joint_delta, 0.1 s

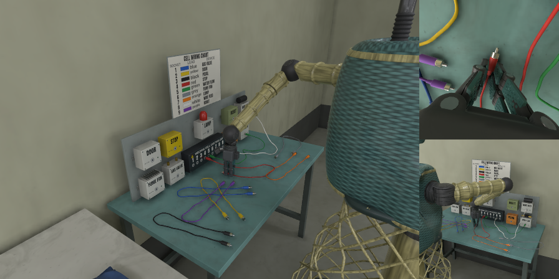R joints 90 30 54 100 -99 -54 60, 700 -92 19, 4 1 -100, 24 -97 0, 13. Torso joints 759. Base. Camera -26 971 775, 58 -71 -40, -79 -61 -3

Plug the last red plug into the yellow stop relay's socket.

R514503501510509495501487 B500500500
